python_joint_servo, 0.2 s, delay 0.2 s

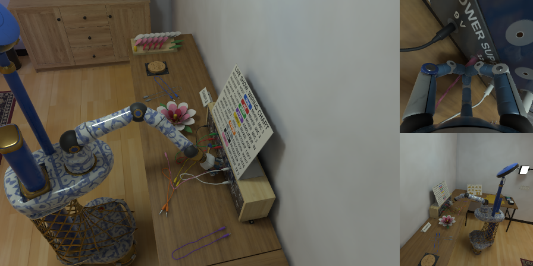R joints 5 69 -38 75 102 27 -19, 715 -311 47, 62 -22 -75, 5 -95 32, 1, tips 0 -10 133, 5 2 130, -8 5 134. Torso joints 581. Base. Camera 49 -1073 1430, 38 56 -74, 86 -51 5
arm.servo_j([0.089, 1.206, -0.669, 1.308, 1.787, 0.475, -0.329])
arm.gripper.move(0.001)
arm.move_thumb(0.000, -0.010, 0.133)
arm.move_index(0.005, 0.002, 0.130)
arm.move_middle(-0.008, 0.005, 0.134)
torso.move(0.581)
base.move(0.000, 0.000, 0.000)

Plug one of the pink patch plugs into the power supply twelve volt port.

arm.servo_j([0.066, 1.175, -0.683, 1.378, 1.850, 0.489, -0.400])
arm.gripper.move(0.078)
arm.move_thumb(0.000, -0.049, 0.146)
arm.move_index(0.041, 0.024, 0.145)
arm.move_middle(-0.045, 0.026, 0.147)
torso.move(0.580)
